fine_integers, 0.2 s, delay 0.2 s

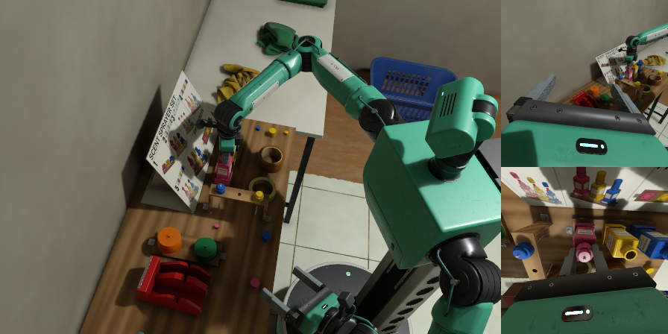R 475 -451 148, 0 0 -100, -20 -98 0, 30. L 497 152 444, 52 -85 -13, -82 -44 -38, 110. Camera 766 530 1426, -23 -57 -79, -96 25 9
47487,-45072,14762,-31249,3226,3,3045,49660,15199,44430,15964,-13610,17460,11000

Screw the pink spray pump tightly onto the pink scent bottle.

47549,-45076,14748,-31232,3350,1,5030,49682,15200,44423,15963,-13604,17460,11000
